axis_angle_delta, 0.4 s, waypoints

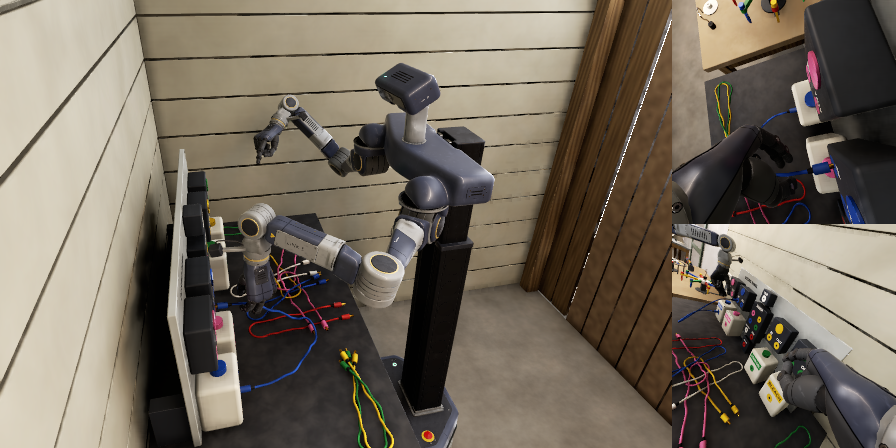R 407 -428 333, 12 32 -94, 76 58 30, 0, tips 33 78 94, 29 110 121, 6 41 64, -10 38 59, -22 37 54. L 552 236 248, 31 -53 -79, 27 -75 61, 20, tips 15 -29 125, 24 -64 126, 6 -64 126, -9 -40 66, -21 -40 59. Base. Camera 567 1184 1014, -22 -83 -51, -97 24 2

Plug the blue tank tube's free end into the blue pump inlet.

right position: -0.1 0.1 0.0; thumb: 0.0 0.0 0.1; index: 0.0 0.0 0.0; middle: 0.0 0.0 0.0; ring: 0.0 0.0 0.0; little: 0.0 0.0 0.0
left position: 1.7 -0.6 -1.0; rotation: 0.80 -0.29 -0.52 0.4; gripper: 1.3; thumb: 0.0 -0.2 0.0; index: 0.0 0.2 0.0; middle: 0.0 0.2 0.0; ring: 0.0 0.1 -0.1; little: 0.0 0.0 0.0
base: 0.0 0.0 0.0
